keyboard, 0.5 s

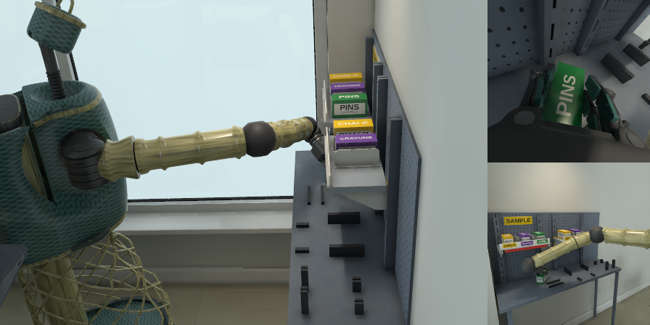R 278 1062 1806, 51 54 -67, -79 -1 -61, 55. Base. Camera 1898, -4 48 88, 100 9 0

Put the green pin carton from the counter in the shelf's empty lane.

> a20 r23 s11 q2 x2
